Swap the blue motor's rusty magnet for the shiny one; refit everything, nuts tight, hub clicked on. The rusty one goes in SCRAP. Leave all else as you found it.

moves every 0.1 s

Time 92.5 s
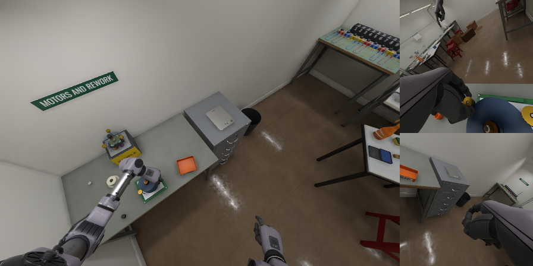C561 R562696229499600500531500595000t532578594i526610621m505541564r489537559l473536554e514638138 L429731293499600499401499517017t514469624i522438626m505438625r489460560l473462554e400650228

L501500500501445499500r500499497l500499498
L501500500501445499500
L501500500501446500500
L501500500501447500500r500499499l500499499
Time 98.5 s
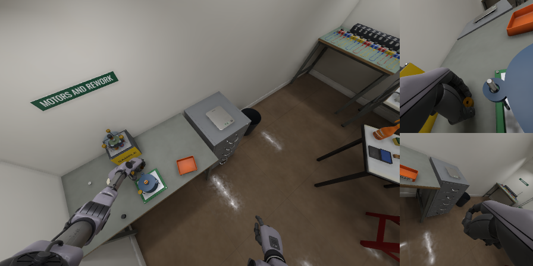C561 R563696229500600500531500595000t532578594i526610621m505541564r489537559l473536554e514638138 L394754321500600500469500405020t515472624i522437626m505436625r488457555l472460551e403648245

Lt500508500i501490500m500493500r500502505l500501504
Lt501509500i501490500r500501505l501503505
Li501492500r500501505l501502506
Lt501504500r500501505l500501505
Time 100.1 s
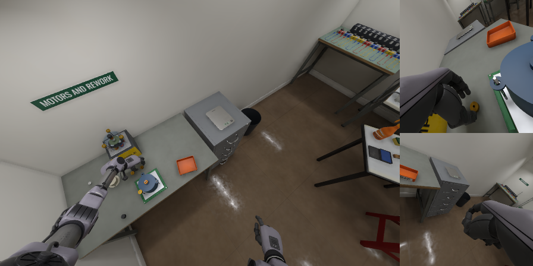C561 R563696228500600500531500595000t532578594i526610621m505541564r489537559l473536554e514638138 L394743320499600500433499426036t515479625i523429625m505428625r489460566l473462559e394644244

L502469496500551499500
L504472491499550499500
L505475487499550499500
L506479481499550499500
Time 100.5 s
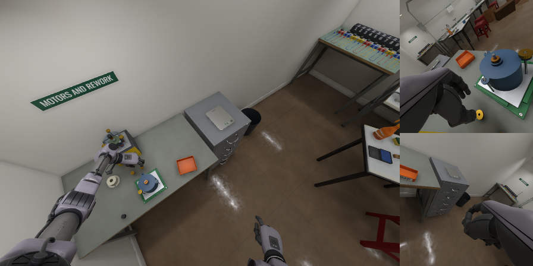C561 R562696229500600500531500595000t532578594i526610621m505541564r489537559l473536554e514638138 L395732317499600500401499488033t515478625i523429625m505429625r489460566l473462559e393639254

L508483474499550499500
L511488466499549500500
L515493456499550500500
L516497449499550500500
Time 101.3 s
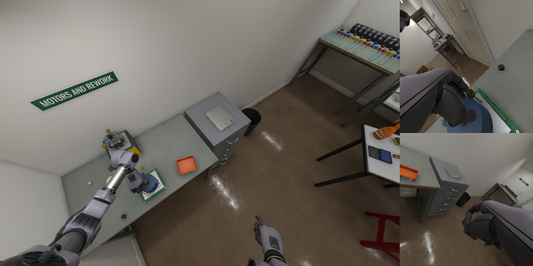C561 R563696228500600500531500595000t532578594i526610621m505541564r489537559l473536554e513638138 L405726284500600501465499594033t515477625i523429625m505429625r489460566l473462559e399649234

L507501479499519500500
L505500488499511500500
L502500495499505500500
hold
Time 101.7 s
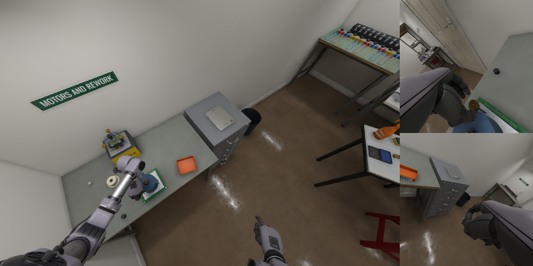C561 R563696228500600500531500595000t532578594i526610621m505541564r489537559l473536554e513638138 L407726277500600500484500599033t515477625i523429625m505429625r489460566l473462559e402651228

hold
hold
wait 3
L500507499t500497500i500501500m500501500
L500513498t501492498i500503499m500504499r500500499l500500499
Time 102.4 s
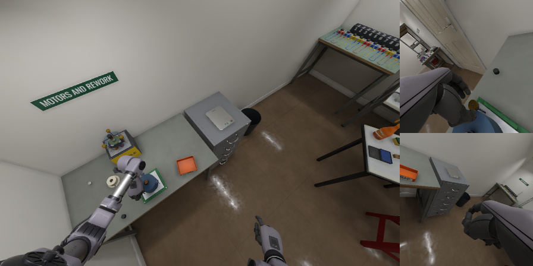C561 R563696228500600500531500595000t532578594i526610621m505541564r489537559l473536554e514638138 L407726278500600500484500599033t515477625i523429625m505429625r489460566l473462559e403651229

L501515498t500498500i500501500m500501500r500500501l500501500
L500511499t500501500r500500501l500500501
L500507500l500500501
Lt500502500
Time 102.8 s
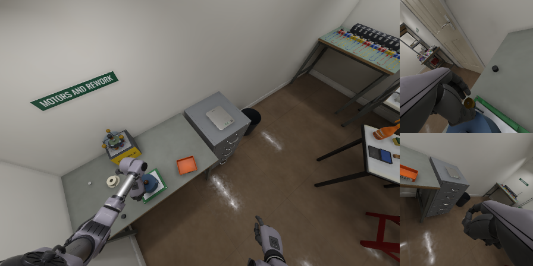C561 R563696228500600500531500595000t532578594i526610621m505541564r489537559l473536554e513638138 L407731277500600500484500599029t515474624i523430625m505430625r489460567l473463560e406652230

hold
Lr500500499
Lt500499500i500501500m500502500
L500500500500499500500t500495500i500505500m500505500
Lm500505500
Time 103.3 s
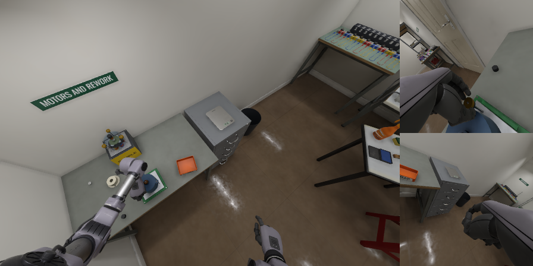C561 R563696228500600500531500595000t532578594i526610621m505541564r489537559l473536554e513638138 L407732277500600500483500599024t515473624i522433625m505434625r489460566l473463560e406652230

L500500500500499500500t500496500i500505500m500505500
L500500500500497500500t500501500i500505500m500505500
L500500500500494500500i500505500m500505500
L500500500500489500500t500497499i500501499m500501499
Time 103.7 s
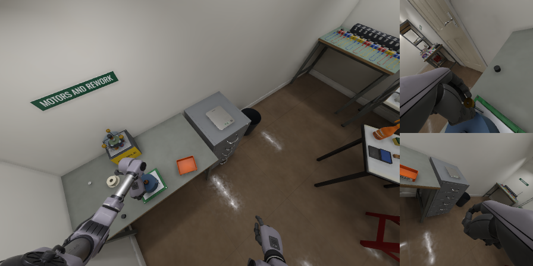C561 R563696228500600500531500595000t532578594i526610621m505541564r489537559l473536554e514638138 L407732277500600499477500597021t515473624i522438626m505438626r489460566l473463560e405652230

L500500500501478500500t501489498i500502499m500503498r500500499l500500498
L500500500501467500500t502483496i500505498m500506497r500500497l500500497
L499500499500455500500t502483495i499508498m500508497
L500500499500447499500t502483495m500509496r500500497l500500497
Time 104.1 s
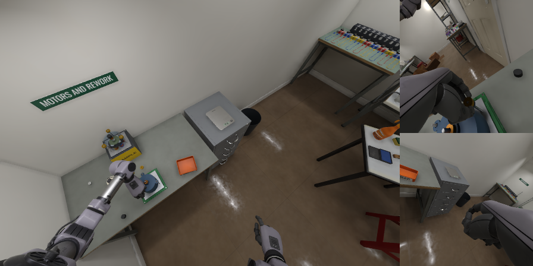C561 R563696229500600500531500595000t532578594i526610621m505541564r489537559l473536554e514638138 L407732277499600500439499579017t514470624i522438625m505437625r489460563l473463557e394647228

L500499499500443499500i499508498r500500497
L501499499500442499500l500500498
L501500499501443499500t503484495r500500497l500500498
L501500499501443499500
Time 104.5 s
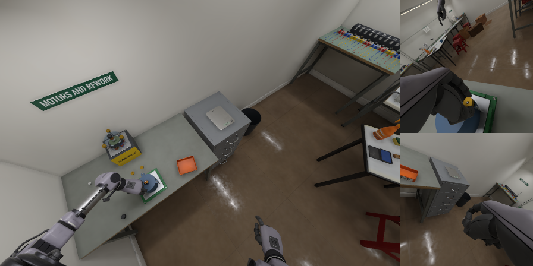C561 R562696229499600500531500595000t532578594i526610621m505541564r489537559l473536554e514638138 L407732277499600499400499500017t514470624i522438625m505437625r489460559l473463554e378636218

L501500499501443500500r500499497l500499498
L500500499501445500500
L500500499501450500500
L500500499501455500500r500499499l500499499
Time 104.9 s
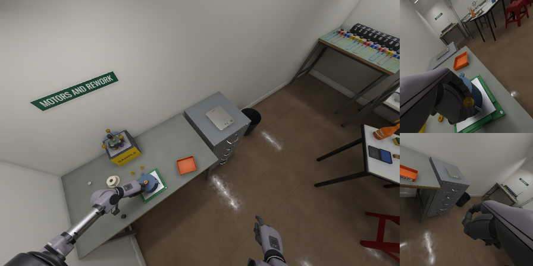C561 R563696229500600500531500595000t532578594i526610621m505541564r489537559l473536554e514638138 L407732277500600499426499432017t515470624i522438625m505437625r488459557l473462553e376632203

L500500500501458500500
L500500500501461500500
L500500500501463501500r500499499l500499499
L501500500501463501500
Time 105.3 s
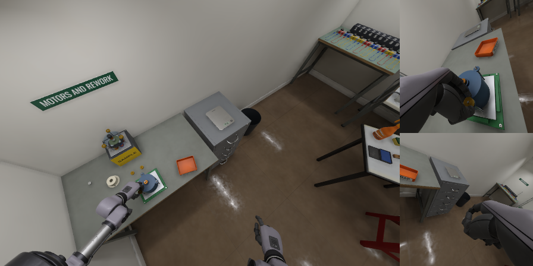C561 R563696228500600500531500595000t532578594i526610621m505541564r489537559l473536554e513638138 L408732277501600499473499404017t515470624i522438625m505437625r488457556l472460551e388637190

L501500500501462501500
L501500500501461501500
L501500500501461501500
L500500500500454501500
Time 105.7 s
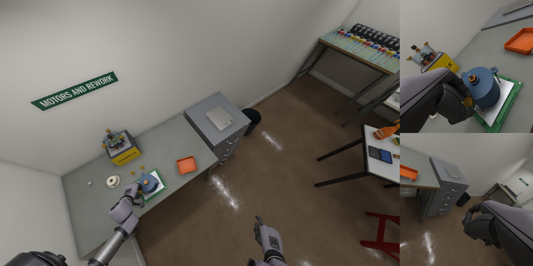C561 R562696228500600500531500595000t532578594i526610621m505541564r489537559l473536554e513638138 L408732277501600500528500404017t515470624i522438625m505437625r488457556l472460551e400642184

L500500501500448501500
L500500501500444501500
L500500500500442501500
L500500500499443501500
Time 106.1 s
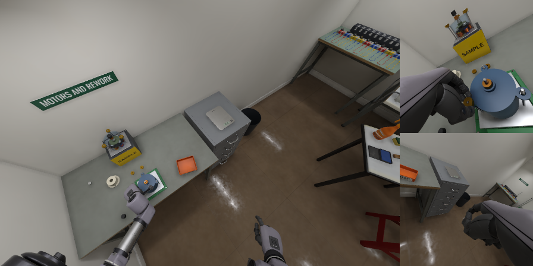C561 R563696228500600500531500595000t532578594i526610621m505541564r489537559l473536554e513638138 L408732277501600501588500452017t515470624i522438625m505437625r488457556l472460551e416650189

L500500500499442501500
L499500500499441500500
L499500500499441500500
L499500500498443500500
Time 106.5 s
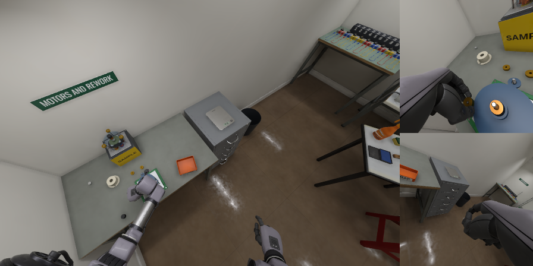C561 R563696228500600500531500595000t532578594i526610621m505541564r489537559l473536554e513638138 L407732277501600502595499532017t515470624i522438625m505438625r488457556l472460551e424656206

L500500500498445500500
L500499500498453500500
L500499500498467500500
L500500500499481500500
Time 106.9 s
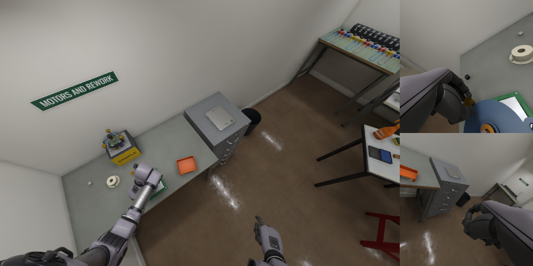C561 R563696229500600500531500595000t532578594i526610621m505541564r489537559l473536554e514638138 L407732277499600501560500580017t514470624i522438625m505437625r488457556l472460551e421657220

hold
hold
Lt504484495m500509497
L500500500499501499500t503488497i499506498m500506498
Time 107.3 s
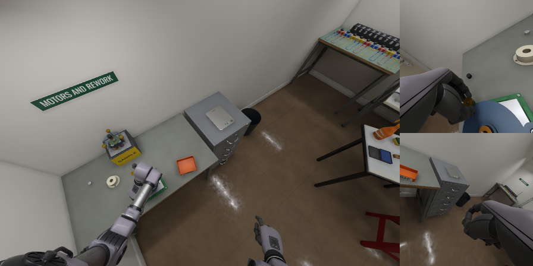C561 R563696228500600500531500595000t532578594i526610621m505541564r489537559l473536554e514638138 L407732277500600501558500581017t515470624i522438625m505438625r488457556l472460551e421657222

L500500500500505500500t501496499i500502499m500502499
L500500500500510500500t499500500i500499500m500499500
L500500500500520500500t499500500
L500500500500530500500t499500500m500499500
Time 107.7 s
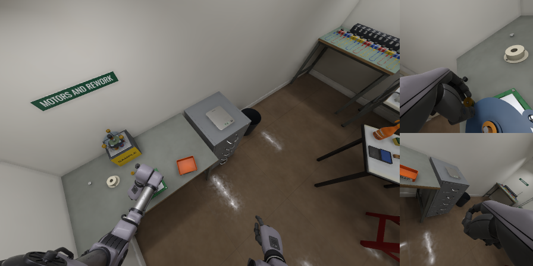C561 R562696229500600500531500595000t532578594i526610621m505541564r489537559l473536554e514638138 L407731278500600500574500568020t515472624i522436625m505436625r488457556l472460551e422657219

L501501499500541500500t500501500i500499500
L501501499500550500500t500503500i500497500m500497500
L501500499500555500500t500505500i501493500m500494500r500501503l500501502
L501500500501556500500i500495500m500495500r500501505l500502505
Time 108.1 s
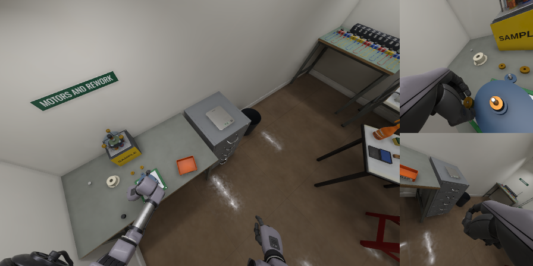C561 R563696228500600500531500595000t532578594i526610621m505541564r489537559l473536554e513638138 L407732277500600499600500504029t515475624i522431625m505432625r488458557l472461552e424656205

L501500500501555500500t500502500r500501505l501502505
L501500499501555500500r500501506l500501505
L500499499501555500500r500501505l500500504
L500499499501556499500r500501504
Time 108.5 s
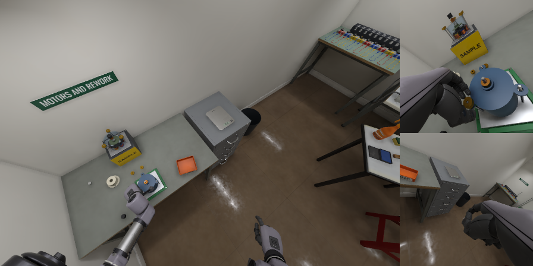C561 R563696228500600500531500595000t532578594i526610621m505541564r489537559l473536554e514638138 L408732277499600499574500432031t515477624i523430625m505430625r489459564l473462559e416650189

L500500499501555499500l500500501
L500500499501554499500
L500499499501548499500
L500499500500542499500
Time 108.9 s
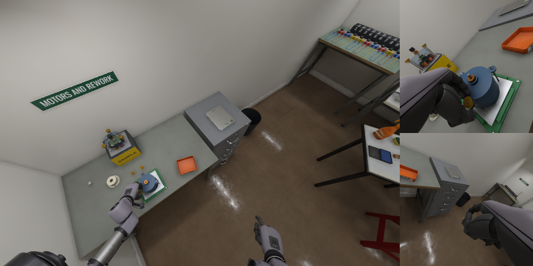C561 R562696228500600500531500595000t532578594i526610621m505541564r489537559l473536554e514638138 L408732277499600500517500401031t515477624i523430625m505430625r489460566l473462559e400642184

L500499500500538499500
L499500500500538499500
L498500500500538500500
L499500500500537500500
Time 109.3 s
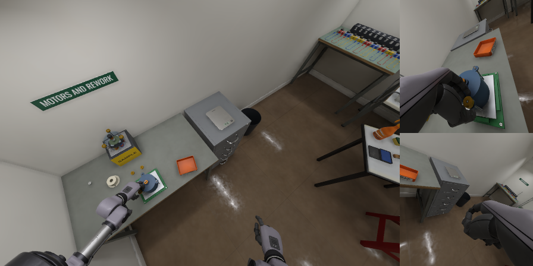C561 R562696228500600500531500595000t532578594i526610621m505541564r489537559l473536554e514638138 L407732277499600500459500409031t515477624i523430625m505430625r489460566l473462559e388637189

L500499500500538500500
L500499500499541500500
L500499500499543500500
L500499500499550499500
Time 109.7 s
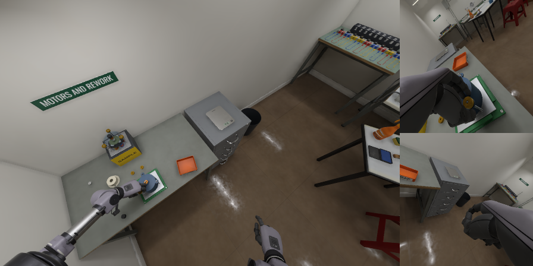C561 R562696228500600500531500595000t532578594i526610621m505541564r489537559l473536554e514638138 L407732277499600500420499441031t515477624i523430625m505430625r489460566l473462559e376632202

L500499500499553499500
L500499501499555499500
L499500500499556500500
L499500500498556500500
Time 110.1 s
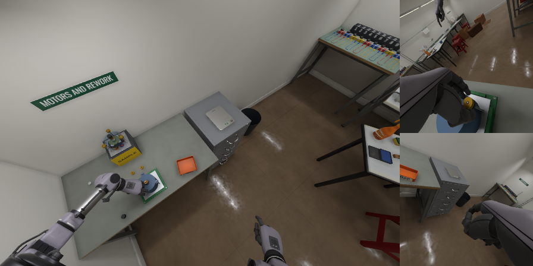C561 R563696228500600500531500595000t532578594i526610621m505541564r489537559l473536554e513638138 L407732277500600502403500522031t515477624i523430625m505430625r489460566l473462559e378636217

L499500500498556501500
L499500501498555501500
L499500500499556501500
L499500500499555501500
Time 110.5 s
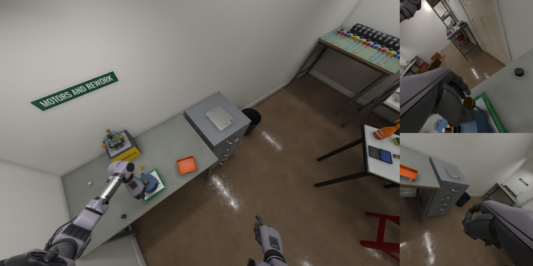C561 R562696229500600500531500595000t532578594i526610621m505541564r489537559l473536554e513638138 L407732277501600502447499585031t515477624i523430625m505430625r489460566l473462559e393646227

L500500500499551502500
L501499500499540502500
L500499500499527502500
L499499500499513502500
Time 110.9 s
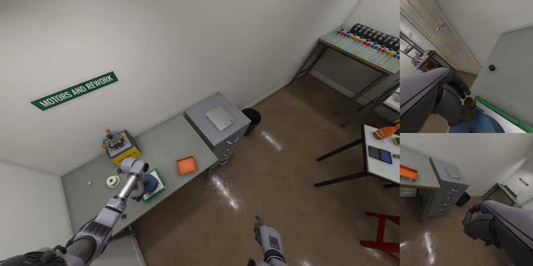C561 R563696228500600500531500595000t532578594i526610621m505541564r489537559l473536554e513638138 L407732277501600500494500600031t515477624i523430625m505430625r489460566l473462559e407653229

hold
hold
hold
Lt500496500i500503500m500503500
Lt500495500i500505500m500505500
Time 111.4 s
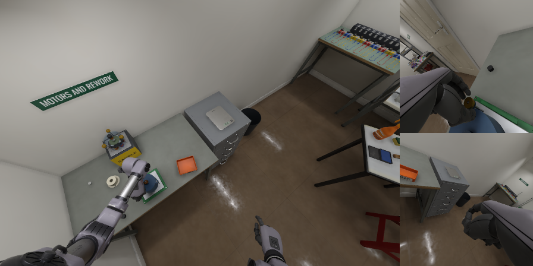C561 R563696229500600500531500595000t532578594i526610621m505541564r489537559l473536554e513638138 L407731277500600500496500600028t515475624i522432625m505432625r489460566l473462559e408653229

L499500500500498500500t500495500i499505500m500505500
L500500500500497500500t500495500i499505500m500505500
L499500500500494500500t500495500i499505500m500505500
L500501499500489500500t501500500i499506500m500501500
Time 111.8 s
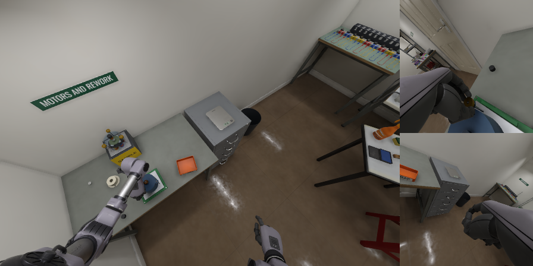C561 R563696228500600500531500595000t532578594i526610621m505541564r489537559l473536554e514638138 L407731277500600500489500599019t514471625i522437626m505437626r489460566l473462559e407653229

L500500499500479500500t501496499i500502499m500502499
L500500500500469500500t502488497i500504498m500504498r500500498l500500498
L500500500500457500500t502483495i500506498m500506497r500500497
L500500499500449500500t501486496i500506498r500500497l500500497
